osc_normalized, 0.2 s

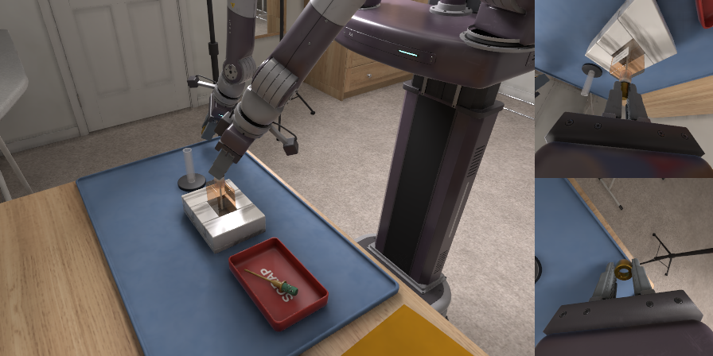R 422 -338 809, 27 -43 -86, -47 -84 27, 29. L 535 -27 895, 33 -41 -85, 79 62 1, 13. Base. Camera 800 572 1323, -44 -69 -57, -84 54 -1

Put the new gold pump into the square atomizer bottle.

[0.000, 0.000, 0.000, 0.000, 0.000, 0.000, 1.00, 0.002, -0.001, -0.035, 0.000, 0.000, 0.000, 1.00, 0.000, 0.000, 0.000]
